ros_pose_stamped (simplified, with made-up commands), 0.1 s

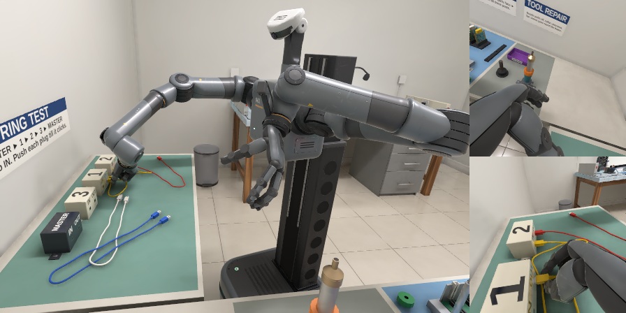R 654 -171 29, 59 -24 -77, -58 -80 -19, 0, tips 10 42 121, 25 59 125, 6 44 71, -13 41 63. L 391 373 252, 78 -12 -62, 18 -90 40, 96, tips 17 13 122, 29 -106 123, 6 -107 125, -18 -107 121. Base. Camera 614 849 506, -37 -85 -36, -92 38 5
right_pose: {position: {x: 0.6536, y: -0.1706, z: 0.0294}, orientation: {x: 0.885, y: -0.320, z: 0.338, w: 0.014}}
right_gripper: {position: 0.0000}
right_thumb: {thumb_x: 0.0099, thumb_y: 0.0416, thumb_z: 0.1209}
right_index: {index_x: 0.0246, index_y: 0.0590, index_z: 0.1251}
right_middle: {middle_x: 0.0056, middle_y: 0.0440, middle_z: 0.0713}
right_ring: {ring_x: -0.0132, ring_y: 0.0407, ring_z: 0.0631}
left_pose: {position: {x: 0.3913, y: 0.3734, z: 0.2519}, orientation: {x: 0.883, y: 0.171, z: 0.410, w: 0.149}}
left_gripper: {position: 0.0960}
left_thumb: {thumb_x: 0.0169, thumb_y: 0.0126, thumb_z: 0.1220}
left_index: {index_x: 0.0291, index_y: -0.1060, index_z: 0.1235}
left_middle: {middle_x: 0.0056, middle_y: -0.1069, middle_z: 0.1246}
left_ring: {ring_x: -0.0180, ring_y: -0.1070, ring_z: 0.1210}
base: {forward: 0.0000, left: 0.0000, turn_left: 0.000}

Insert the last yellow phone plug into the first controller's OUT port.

right_pose: {position: {x: 0.6593, y: -0.1690, z: 0.0293}, orientation: {x: 0.885, y: -0.321, z: 0.337, w: 0.013}}
right_thumb: {thumb_x: 0.0232, thumb_y: 0.0702, thumb_z: 0.1056}
right_index: {index_x: 0.0216, index_y: 0.0212, index_z: 0.1021}
right_middle: {middle_x: 0.0056, middle_y: 0.0440, middle_z: 0.0683}
right_ring: {ring_x: -0.0132, ring_y: 0.0407, ring_z: 0.0607}
left_pose: {position: {x: 0.3921, y: 0.3737, z: 0.2514}, orientation: {x: 0.883, y: 0.171, z: 0.410, w: 0.150}}
